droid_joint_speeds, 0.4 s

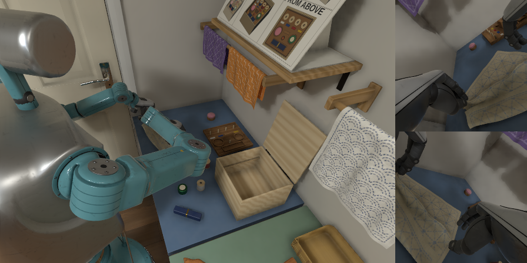R joints 72 7 -89 85 26 -83 88, 534 21 54, 2 0 -100, 100 -10 2, 38, tips 15 20 125, 21 74 126, 4 73 125. L joints 36 31 -31 102 22 -74 29, 558 215 64, 3 0 -100, -99 10 -3, 0, tips 13 -45 122, 20 -53 125, 4 -52 124. Torso joints 278. Base. Camera -18 -554 807, 59 46 -67, 63 -78 2

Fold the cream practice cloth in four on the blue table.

[-0.10, -0.02, -0.03, -0.13, -0.08, 0.13, 0.01, 0.61, 0.000, 0.000, 0.000, 0.000, 0.000, 0.000, 0.000, 0.000, 0.000, -0.02, 0.00, -0.01, -0.03, -0.01, 0.04, 0.00, 1.00, 0.000, 0.000, 0.000, 0.000, 0.000, 0.000, 0.000, 0.000, 0.000, 0.000, 0.000, 0.000, 0.000]
